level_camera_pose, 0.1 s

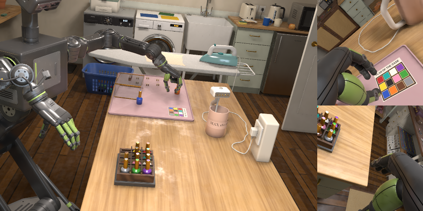R -249 568 932, 1 100 0, 97 -1 -24, 96, tips 15 -12 123, 21 106 124, 4 106 125, -13 107 122, -28 104 102. L 142 659 1675, 7 100 0, -100 7 -1, 25, tips 15 -27 124, 24 -67 126, 6 -67 126, -10 -40 66, -22 -39 60. Base. Camera 1626, 4 41 91, 99 -11 0
R438642483501600500597499476096t500500500i500500500m500500500r500500500l500500500 L535665669507600500400507499025t500500500i500500500m500500500r500500500l500500500 B500500500

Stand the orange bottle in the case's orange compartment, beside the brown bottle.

L538665682508600501401508493025
